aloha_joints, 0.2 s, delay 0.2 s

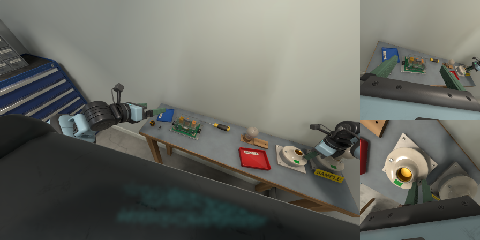R joints 77 51 -89 52 -91 72 -45, 513 -516 75, -1 0 -100, 72 -69 -1, 12. L joints 9 56 -8 140 38 -52 -136, 419 246 280, 80 -39 -44, -30 -91 27, 110. Torso joints 519. Base. Camera 84 22 640, 63 19 -75, 29 -96 0
[0.149, 0.985, -0.144, 2.452, 0.660, -0.915, -2.374, 1.00, 1.350, 0.889, -1.548, 0.905, -1.587, 1.251, -0.788, 0.11, 0.519, 0.000, 0.000, 0.000]

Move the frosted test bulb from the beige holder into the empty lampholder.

[0.149, 0.984, -0.144, 2.451, 0.660, -0.916, -2.375, 1.00, 1.381, 0.912, -1.544, 0.945, -1.593, 1.287, -0.771, 0.11, 0.519, 0.000, 0.000, 0.000]
